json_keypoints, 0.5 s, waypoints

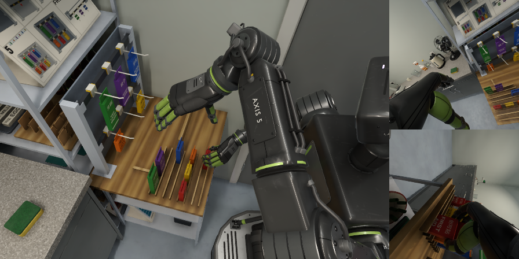R 331 -270 77, 79 -20 -58, 24 97 0, 49, tips 15 14 124, 21 77 126, 4 79 125, -12 74 121, -28 76 109. L 421 -67 583, 0 0 -100, -100 0 0, 96, tips 15 12 123, 21 -106 124, 4 -106 125, -13 -107 122, -28 -104 102. Base. Camera 418 304 1044, -2 -59 -80, -100 -2 4
{"right": {"points": [235.4, -246.3, 145.7, 322.5, -303.3, 76.8, 338.8, -236.2, 76.6], "thumb": [14.9, 14.0, 124.2], "index": [21.2, 77.3, 125.7], "middle": [4.1, 78.7, 125.1], "ring": [-12.4, 74.0, 121.4], "little": [-27.7, 75.7, 108.9]}, "left": {"points": [421.5, -66.9, 702.8, 363.3, -66.7, 582.8, 479.3, -66.7, 582.7], "thumb": [15.0, 12.0, 123.1], "index": [21.1, -105.7, 124.2], "middle": [4.0, -106.2, 125.3], "ring": [-12.5, -106.9, 121.5], "little": [-28.1, -104.4, 102.2]}, "base": [0.0, 0.0, 0.000]}

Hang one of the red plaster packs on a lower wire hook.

{"right": {"points": [235.5, -247.2, 164.4, 324.7, -295.9, 95.5, 337.0, -245.4, 95.2], "thumb": [15.9, 31.0, 121.7], "index": [20.4, 65.3, 123.3], "middle": [4.1, 72.5, 123.9], "ring": [-12.4, 71.6, 121.4], "little": [-27.7, 73.5, 108.9]}, "left": {"points": [421.7, -66.8, 702.7, 363.5, -66.5, 582.8, 479.5, -66.5, 582.6]}}
